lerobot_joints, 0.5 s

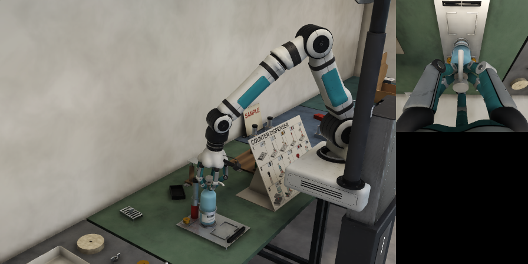R joints -52 19 116 -9 41 21, 377 368 176, 12 -1 -99, 79 60 9, 21, tips 0 -20 146, 17 -6 146, 10 14 146, -12 15 146, -20 -7 146. Torso joints 716. Base. Camera -439 1542 943, 55 -75 -37, -79 -61 3
{"j1.pos": -52.1, "j2.pos": 19.2, "j3.pos": 115.8, "j4.pos": -8.6, "j5.pos": 41.2, "j6.pos": 21.5, "grip.pos": 14, "thumb_x.pos": 0.0, "thumb_y.pos": -19.7, "thumb_z.pos": 145.8, "index_x.pos": 16.5, "index_y.pos": -5.7, "index_z.pos": 146.4, "middle_x.pos": 10.2, "middle_y.pos": 13.8, "middle_z.pos": 145.8, "ring_x.pos": -11.6, "ring_y.pos": 15.3, "ring_z.pos": 146.2, "little_x.pos": -20.0, "little_y.pos": -6.8, "little_z.pos": 146.1, "t1.pos": 716.1, "forward.pos": 0.0, "left.pos": 0.0, "turn_left.pos": 0.0}

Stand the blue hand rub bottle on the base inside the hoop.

{"j1.pos": -52.1, "j2.pos": 19.9, "j3.pos": 116.1, "j4.pos": -8.8, "j5.pos": 40.2, "j6.pos": 21.8, "grip.pos": 4, "thumb_x.pos": -0.5, "thumb_y.pos": -6.7, "thumb_z.pos": 138.8, "index_x.pos": -0.5, "index_y.pos": -2.7, "index_z.pos": 136.4, "middle_x.pos": 0.1, "middle_y.pos": 2.3, "middle_z.pos": 137.3, "ring_x.pos": -1.6, "ring_y.pos": -0.1, "ring_z.pos": 136.2, "little_x.pos": -1.5, "little_y.pos": -1.3, "little_z.pos": 135.6, "t1.pos": 716.2, "forward.pos": 0.0, "left.pos": -0.1, "turn_left.pos": 0.0}
